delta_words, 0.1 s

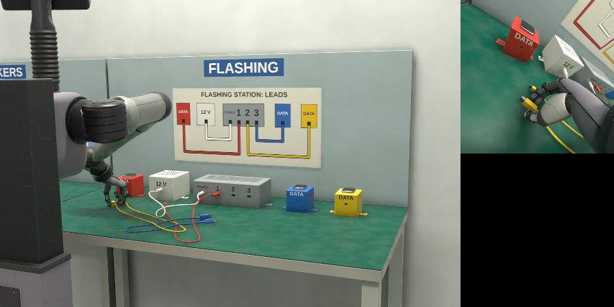R -398 438 1817, -13 98 16, 80 0 59, 22, tips 12 22 105, 20 57 105, 6 57 105, -8 34 55. Base. Camera 452, 0 15 99, 100 2 0

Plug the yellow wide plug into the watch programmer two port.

R right 0 tipaway 0 close 6t500506500i500495500m500495500r500500500 B500500500
